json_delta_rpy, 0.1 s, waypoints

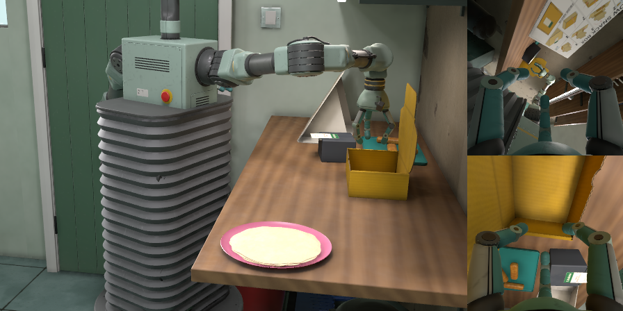R 189 -649 117, 0 -1 -100, -8 100 -1, 64, tips 0 -40 147, 34 20 147, -34 20 146. L 377 35 146, 10 -98 -14, 93 5 35, 58, tips 0 37 146, 32 -19 146, -32 -19 147. Base. Camera -1483 -1308 558, 79 55 -28, 57 -82 2

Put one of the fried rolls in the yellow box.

{"right": {"position": {"x": 94.3, "y": 37.0, "z": 1.1}, "rotation": {"roll": 0.1, "pitch": 0.0, "yaw": 6.0}, "thumb": {"thumb_x": 0.0, "thumb_y": -0.2, "thumb_z": 0.0}, "index": {"index_x": 0.5, "index_y": -0.3, "index_z": 0.0}, "middle": {"middle_x": -0.1, "middle_y": 0.8, "middle_z": 0.0}}, "left": {"position": {"x": 0.7, "y": 0.1, "z": -0.7}, "rotation": {"roll": 0.3, "pitch": -0.4, "yaw": 0.1}, "thumb": {"thumb_x": 0.0, "thumb_y": -0.1, "thumb_z": -0.1}, "index": {"index_x": 0.7, "index_y": 0.0, "index_z": 0.3}, "middle": {"middle_x": 0.3, "middle_y": 0.1, "middle_z": 0.0}}, "base": {"forward": 0.2, "left": 0.1, "turn_left": 0.0}}
